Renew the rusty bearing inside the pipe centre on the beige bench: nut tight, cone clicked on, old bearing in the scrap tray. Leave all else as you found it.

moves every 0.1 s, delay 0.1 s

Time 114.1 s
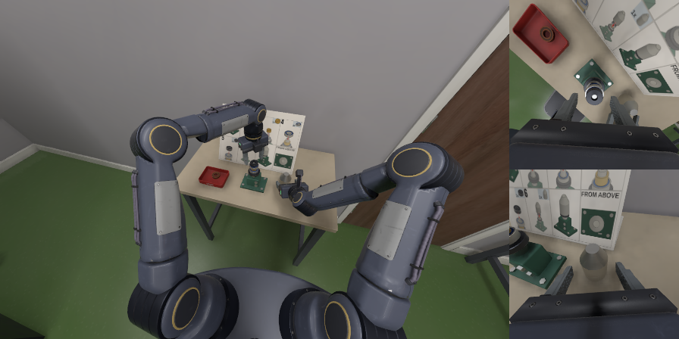C548 R540662377490556582599500512080e586563307 L501631382500600503589498546060e452558322 E507548

R497513520 L480479510517500497500
R498511516500500500460 L476481512518500497500
R498508512500500500460 L474483514518500497500
R499505507501500500460 L472485515518500497500
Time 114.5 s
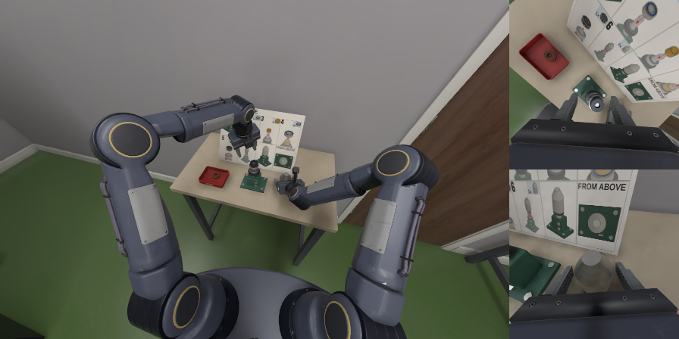C548 R539668385490556582599500512080e585570313 L493623387505596528588483543060e444550313 E507548

L472485514518500496500
R500499500 L471486514519500496500
R500498499500500500460 L472486514518500497500
R500499499500500500460 L472487514518500497500
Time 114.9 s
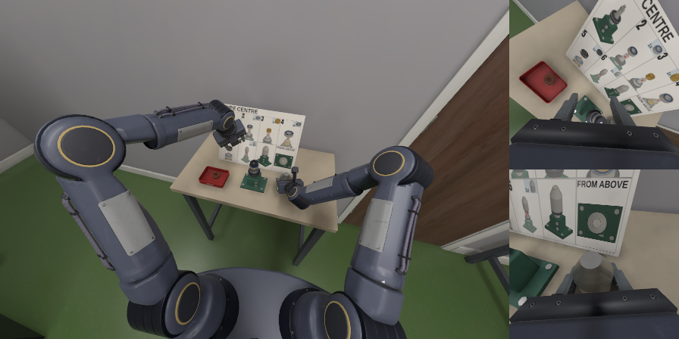C548 R539669386490556583599500512055e585572315 L481617394510585552587468537060e435545302 E507548

R500499499500500500490 L471488514519499496500
R500499499500500500490 L471488514519500496500
R500499499500500500490 L472489513518500497500
L475490511516500498500
